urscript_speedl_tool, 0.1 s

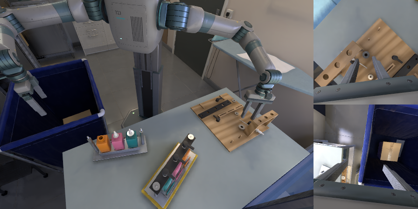R -596 559 504, 0 100 0, -46 0 89, 128. L 562 675 522, -3 98 -20, -98 0 17, 48. Base. Camera 789, 1 74 67, 100 -1 0

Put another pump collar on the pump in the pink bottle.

speedl(in_tool([0.000, 0.000, 0.000, 0.00, 0.00, 0.00]), a=5) # right
rq_move(0) # right
speedl(in_tool([-0.007, 0.003, 0.102, 0.00, 0.00, 0.00]), a=5) # left
rq_move(159) # left
set_base([0.000, 0.000, 0.00])
